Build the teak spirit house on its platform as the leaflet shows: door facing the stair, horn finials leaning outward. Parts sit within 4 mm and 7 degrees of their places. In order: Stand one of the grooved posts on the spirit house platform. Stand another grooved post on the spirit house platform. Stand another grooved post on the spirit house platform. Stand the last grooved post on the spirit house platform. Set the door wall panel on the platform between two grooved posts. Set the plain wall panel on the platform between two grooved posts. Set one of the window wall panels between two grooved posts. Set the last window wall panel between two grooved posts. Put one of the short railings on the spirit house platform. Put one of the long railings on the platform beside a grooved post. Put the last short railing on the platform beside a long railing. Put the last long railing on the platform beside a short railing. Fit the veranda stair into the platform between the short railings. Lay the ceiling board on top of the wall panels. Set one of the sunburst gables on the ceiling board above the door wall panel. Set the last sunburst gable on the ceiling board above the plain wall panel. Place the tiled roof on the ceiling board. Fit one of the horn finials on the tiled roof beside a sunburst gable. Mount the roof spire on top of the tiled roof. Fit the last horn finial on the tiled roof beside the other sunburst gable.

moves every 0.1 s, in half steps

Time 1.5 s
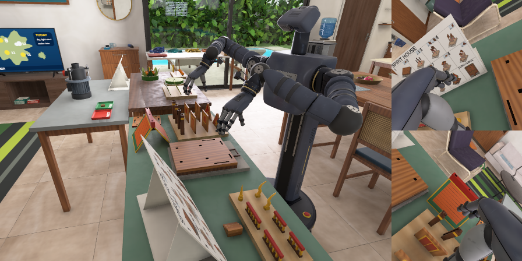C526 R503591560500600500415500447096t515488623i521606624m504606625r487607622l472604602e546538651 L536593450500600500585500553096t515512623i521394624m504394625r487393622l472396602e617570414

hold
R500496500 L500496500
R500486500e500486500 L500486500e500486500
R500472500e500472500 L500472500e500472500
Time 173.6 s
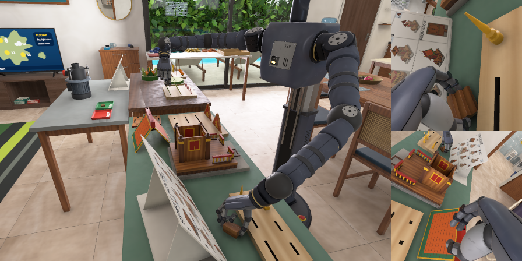C526 R463581564500600499508499400023t515528624i524565625m506565625r490540566l478539559e520533635 L532651384481595475581500441047t515487625i524425625m506425626r490460566l478461559e618570417

Lt500493499i500502499m500502499r500500499
Lt501486498i499505499m500504498r500500497l501500498
L500498500t501481497i499508499m500507498
L500484500i499508499m500508498r500500497l501499497e507486489
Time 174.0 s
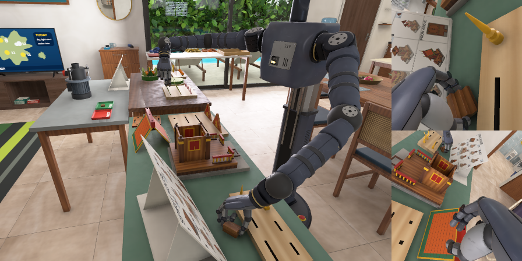C526 R463581564500600499508499400023t515528624i524565625m506565625r490540566l478539559e520533635 L532651384482595475581500441045t515485624i523424625m506424625r490460563l479461558e618570417

L501468502t501483497i499510498m500510498r500500497
L501448508l501500498
L504438522500504500500i499510499r500500497l500500498
L508426544500508500500t501482497l500500498
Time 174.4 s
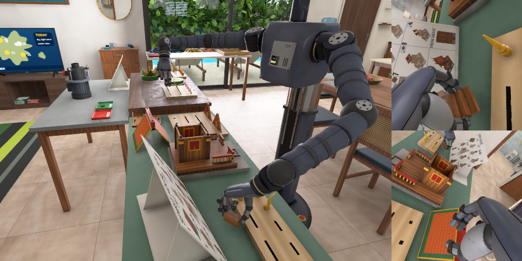C526 R463581564500600499508499400023t515528624i524565625m506565625r490540566l478539559e520533635 L533640387481595475580500440045t515485624i523425625m506425625r490460560l479460555e624564412

L510422567502512499500
L512428583502516499500r500499497l500499498e546456474
L513438593500520500500e537460480
L515450599502520499500
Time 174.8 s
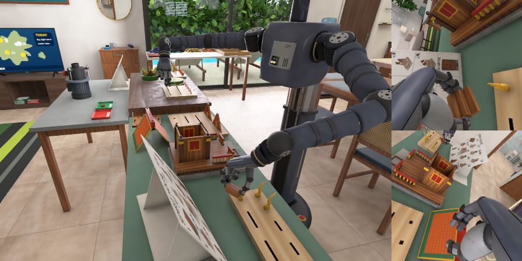C526 R463581564500600499508499400023t515528624i524565625m506565625r490540566l478539559e520533635 L535627402479595477573500432045t515485624i523425626m506425625r490459558l479459553e635555406

L515458603502520499500r499499499l500499498
L516466605502520499500
L516470607502520499500
L515476610500522500500r500499499
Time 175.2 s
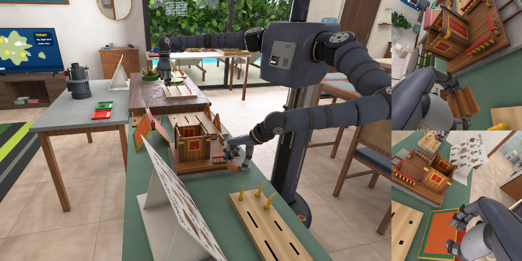C526 R463581564500600499508499400023t515528624i524565625m506565625r490540566l478539559e520533635 L539618428475595481561500421045t515485624i523425626m506425625r490458557l478458551e638552405

L515480610500522500500
L515484610502520499500e485500501
L517488609502520499500e479502501
L518494611500520500500
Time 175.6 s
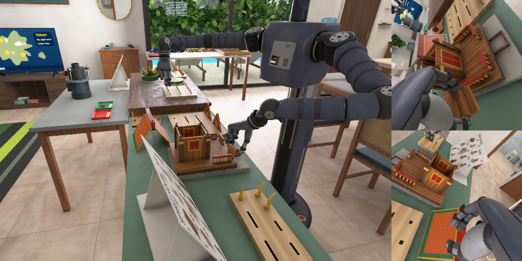C526 R463581564500600499508499400023t515528624i524565625m506565625r490540566l478539559e520533635 L542615451473595485548500412045t515485624i523425626m506425625r490458556l478458551e636552405

L516498611500520500500
L516502611502522499500
L515508610502522499500
L517518609502520499500
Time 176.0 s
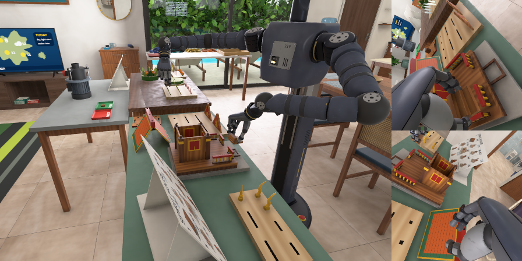C526 R463581564500600499508499400023t515528624i524565625m506565625r490540566l478539559e520533635 L545616475471595490534500406045t515485624i523425626m506425625r490458556l478458551e628558408

L516526607500520500500
L515544597500516500500
L512560583501512502500
L509578552
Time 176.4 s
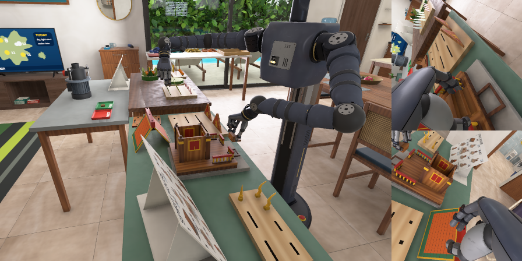C526 R463581564500600499508499400023t515528624i524565625m506565625r490540566l478539559e520533635 L548625493470595492525500403045t515485624i523425626m506425625r490458556l478458551e619568415

L504586522500502500500
L501576504
L500556500
L501530497
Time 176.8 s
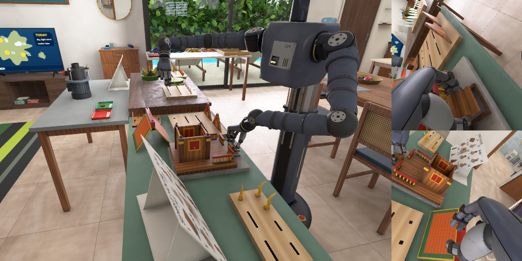C526 R463581564500600499508499400023t515528624i524565625m506565625r490540566l478539559e520533635 L548641496470595493524500403045t515485624i523425626m506425625r490458556l478458551e619575420

hold
hold
hold
L496504500504500499500
L490510502506498498500
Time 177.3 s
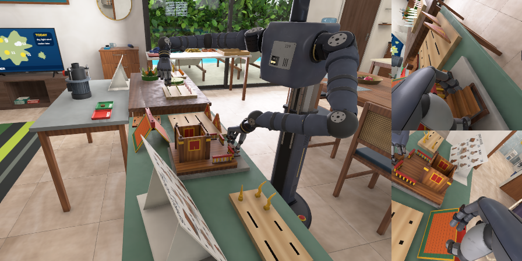C526 R463581564500600499508499400023t515528624i524565625m506565625r490540566l478539559e520533635 L548642496470595493524501403045t515485624i523425626m506425625r490458556l478458551e619575420

L492510501
L498508501
hold
L500504500
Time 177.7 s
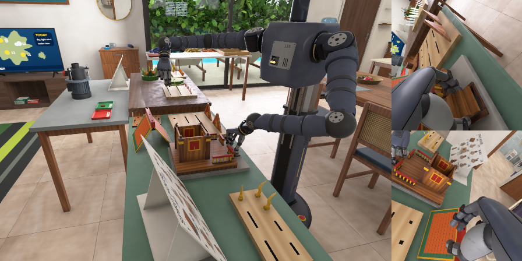C526 R463581564500600499508499400023t515528624i524565625m506565625r490540566l478539559e520533635 L547644496471596495524502403045t515485624i523425626m506425625r490458556l478458551e618576421

L500510500
L500516500
hold
hold
